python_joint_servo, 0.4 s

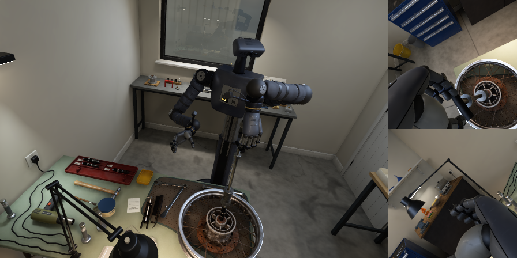R joints 26 23 -49 114 -32 -55 149, 597 -30 480, 71 70 -9, 70 -71 -2, 78, tips 15 0 124, 21 93 126, 4 93 125, -12 94 122, -28 95 107. L joints 122 33 -108 67 99 -94 64, 616 245 658, -29 -19 -94, -78 -52 34, 35, tips 15 -22 124, 21 -71 125, 4 -72 125, -12 -72 121, -27 -74 110. Torso joints 923. Base. Camera 1362 394 1157, -75 -38 -54, -50 86 11
right.servo_j([0.455, 0.398, -0.861, 1.981, -0.562, -0.968, 2.600])
right.gripper.move(0.078)
right.move_thumb(0.015, 0.000, 0.124)
right.move_index(0.021, 0.093, 0.126)
right.move_middle(0.004, 0.093, 0.125)
right.move_ring(-0.012, 0.094, 0.122)
right.move_little(-0.028, 0.095, 0.107)
left.servo_j([2.136, 0.571, -1.889, 1.178, 1.730, -1.634, 1.126])
left.gripper.move(0.035)
left.move_thumb(0.015, -0.022, 0.124)
left.move_index(0.021, -0.071, 0.125)
left.move_middle(0.004, -0.072, 0.125)
left.move_ring(-0.012, -0.072, 0.121)
left.move_little(-0.027, -0.074, 0.110)
torso.move(0.923)
base.move(0.000, 0.000, 0.000)

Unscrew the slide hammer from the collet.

right.servo_j([0.454, 0.398, -0.860, 1.980, -0.563, -0.967, 2.601])
right.move_index(0.021, 0.093, 0.125)
right.move_middle(0.004, 0.093, 0.124)
right.move_ring(-0.013, 0.094, 0.121)
left.servo_j([2.057, 0.614, -1.752, 1.140, 1.804, -1.546, 0.272])
left.move_thumb(0.015, -0.021, 0.125)
left.move_index(0.021, -0.071, 0.126)
